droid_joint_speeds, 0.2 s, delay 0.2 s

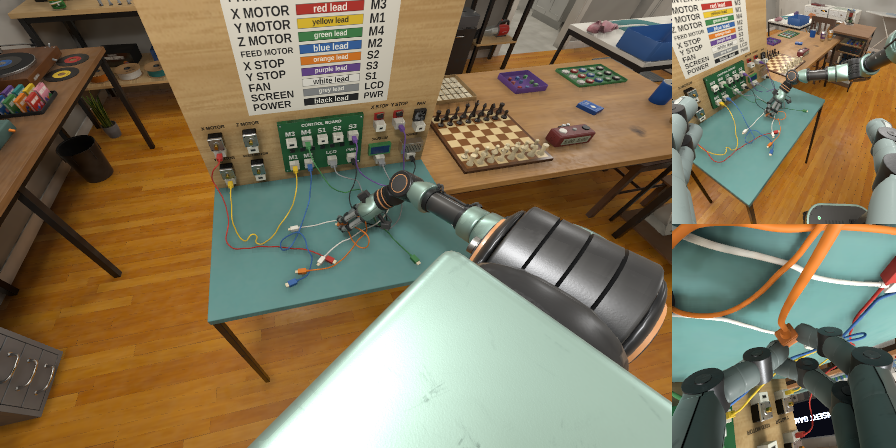R joints -5 47 77 89 -51 -139, 505 -450 53, 55 41 -72, -40 89 20, 0, tips 0 -5 142, 12 16 149, -12 -3 141. L joints -15 146 117 45 66 147, 431 126 554, 0 -96 -29, -100 0 0, 126, tips 0 75 145, 12 -74 147, -12 -74 147. Torso joints 791. Base. Camera 108 -53 746, 45 -42 -78, -68 -73 0

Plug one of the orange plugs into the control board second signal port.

[0.08, -0.12, -0.08, -0.11, -0.01, -0.03, 1.00, 0.000, 0.000, 0.000, 0.000, 0.000, 0.000, 0.000, 0.000, 0.000, 0.00, 0.00, 0.00, 0.00, 0.00, 0.00, 0.00, 0.000, 0.000, 0.000, 0.000, 0.000, 0.000, 0.000, 0.000, 0.000, 0.000, 0.000, 0.000, 0.00]
